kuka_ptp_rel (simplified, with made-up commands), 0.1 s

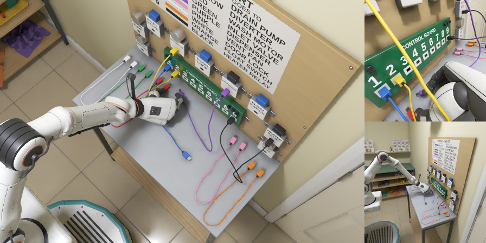R joints -8 35 107 69 -27 28, 799 51 40, 61 37 -71, 43 -90 -10, 20, tips 21 38 176, 23 98 178, 7 61 105, -15 57 94, -30 56 85. Torso joints 493. Base. Camera 362 -459 1368, 27 27 -92, 69 -72 -1

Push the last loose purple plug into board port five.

PTP_REL {A1 0.21, A2 0.22, A3 -0.57, A4 0.36, A5 0.32, A6 -0.74}
GRIP(19.2)
SET_index({index_x 0.5, index_y -1.4, index_z 0.4})
